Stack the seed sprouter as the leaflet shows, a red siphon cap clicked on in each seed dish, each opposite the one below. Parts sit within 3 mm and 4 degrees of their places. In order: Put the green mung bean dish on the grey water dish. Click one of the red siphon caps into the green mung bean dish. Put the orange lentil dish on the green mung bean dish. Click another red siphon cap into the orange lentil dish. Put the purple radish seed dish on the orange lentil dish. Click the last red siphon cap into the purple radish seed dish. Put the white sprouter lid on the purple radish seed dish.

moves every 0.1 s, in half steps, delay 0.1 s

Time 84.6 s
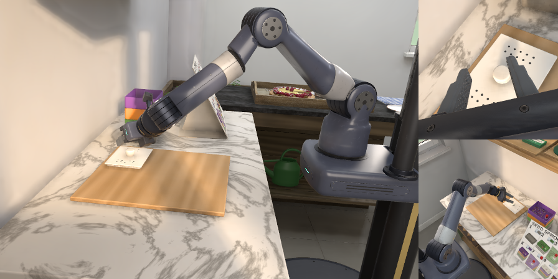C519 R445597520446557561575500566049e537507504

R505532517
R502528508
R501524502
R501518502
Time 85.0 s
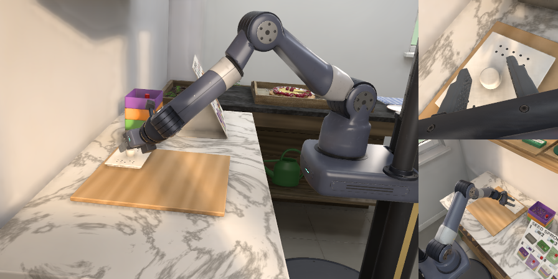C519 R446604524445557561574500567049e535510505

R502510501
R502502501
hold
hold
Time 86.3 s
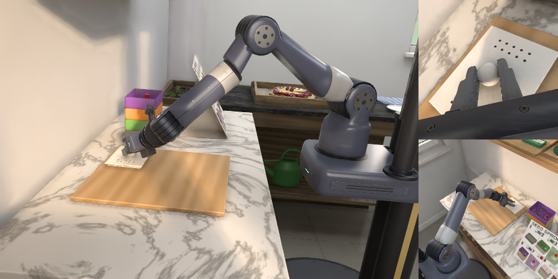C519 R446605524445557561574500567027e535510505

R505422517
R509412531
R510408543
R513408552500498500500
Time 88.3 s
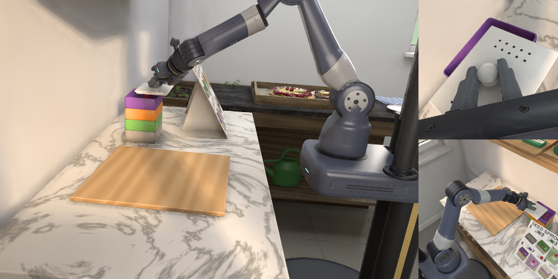C519 R457563575443557559572500570027e559480533

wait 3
R491500511
R478500523500498500500
R468500534
R464500540
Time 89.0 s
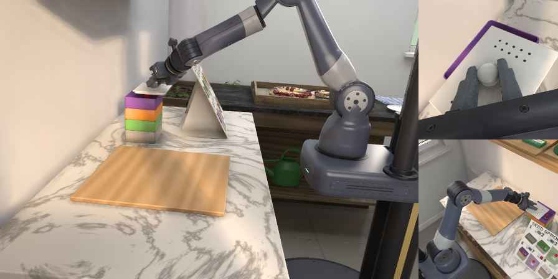C519 R455563577443557559571500570027e557481535

R467504537
R473506529
R487510518
R496514507
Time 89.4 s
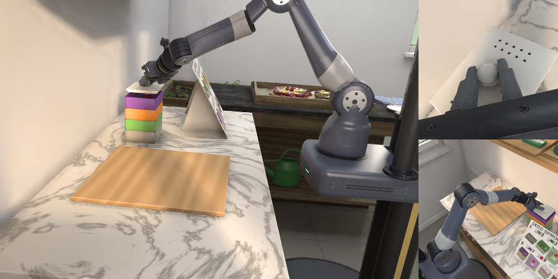C519 R447564585442557558571500570027e551486538

R502512499
R502512499
R502512499
R502510499
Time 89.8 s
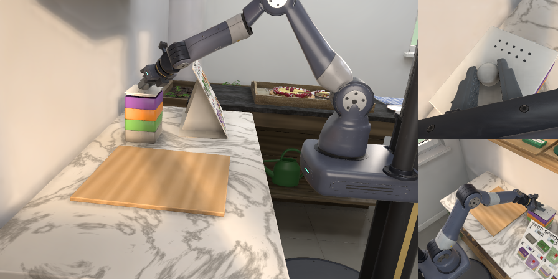C519 R446567586442557558571500570027e550488539

R502508499
R502510499
hold
R504502501
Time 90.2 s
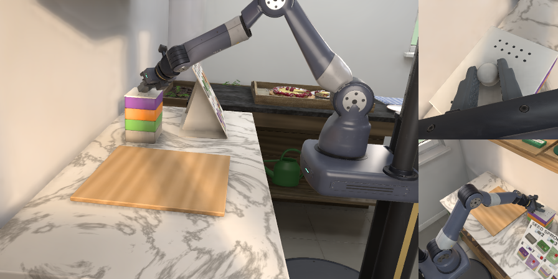C519 R446570586442557558571500570027e549489539

hold
hold
R502502501500500500514
hold
hold
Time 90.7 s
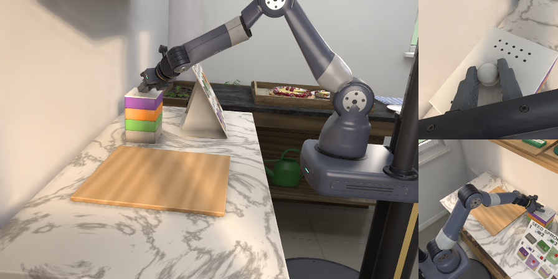C519 R446570586442557559571500570031e549489539

hold
R502500499
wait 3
R506480498
R510460493499500498514
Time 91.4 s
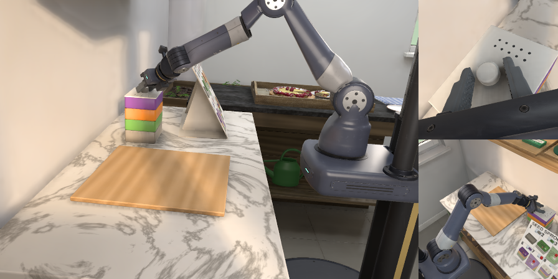C519 R446570586442557559571500570041e549489539

R520440482
R528434473500500500529
R534432467
R538438464500500500523
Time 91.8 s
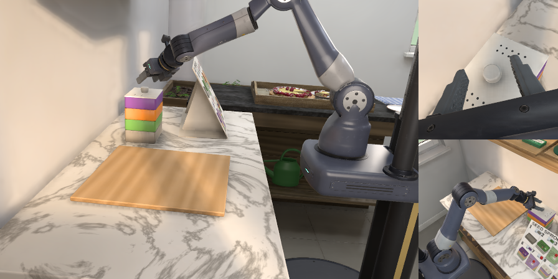C519 R451558581442557558571500570066e558480535

R534448465
R528458473500502500510
R522468481
R515478487500500500500
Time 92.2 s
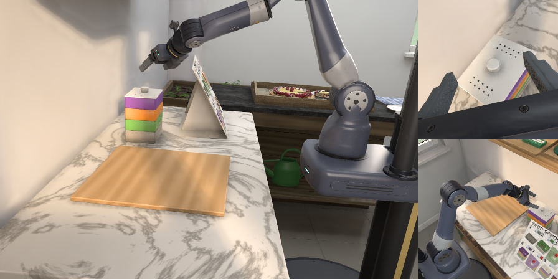C519 R457547574442557559571500570090e566475532

hold
R504496499
hold
hold
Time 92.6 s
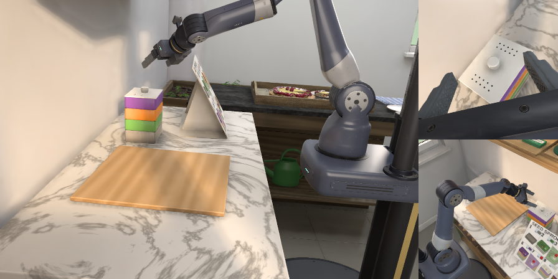C519 R459545573442557559571500570090e567474532

hold
hold
hold
hold
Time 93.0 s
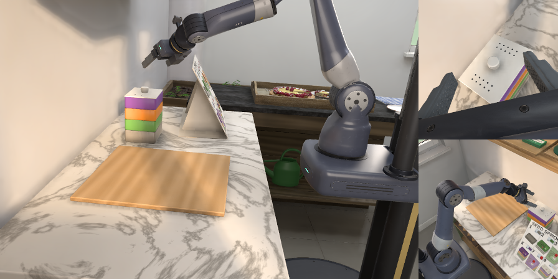C519 R459545573442557559571500570090e567474532

hold
hold
hold
hold
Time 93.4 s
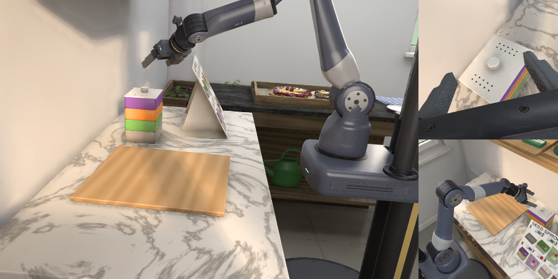C519 R459545573442557559571500570090e567474532

done
